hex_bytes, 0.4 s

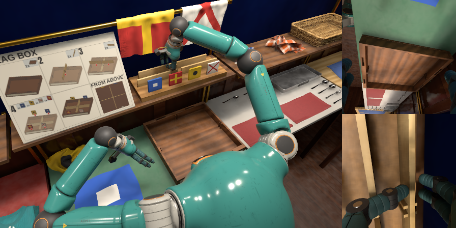R -4 574 871, -17 94 28, -43 -33 84, 14, tips 0 5 137, 12 36 147, -12 36 147. L -122 771 533, 36 86 36, -65 -5 76, 126, tips 0 75 145, 12 -74 147, -12 -74 147. Base. Camera 1795, 1 71 70, 100 -2 0

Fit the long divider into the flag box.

7FC7DE862800800800E41800800800800800800800800800800800800800800800000800800800800800800800800800800800800
